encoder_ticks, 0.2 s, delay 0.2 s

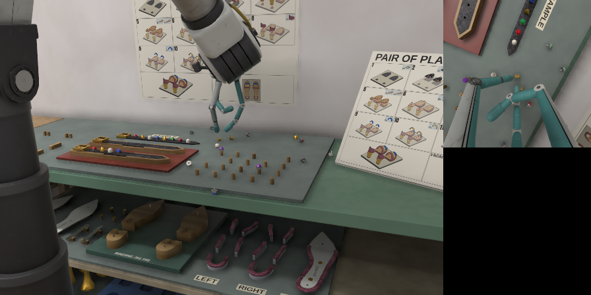R joints 39 16 -39 79 41 -95 41, 630 -119 53, 3 15 -99, 99 -10 2, 39, tips 0 -17 199, -38 -22 123, -15 8 200. Torso joints 510. Base. Camera -457 -575 361, 88 37 -30, 38 -93 -3
2491,2227,1602,2946,2512,963,2509,39,0,-17,199,-38,-22,123,-15,8,200,510,0,0,2048

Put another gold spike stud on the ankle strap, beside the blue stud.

2596,2241,1543,2778,2710,986,1923,39,0,-18,200,-38,-22,123,-16,8,200,510,0,0,2048
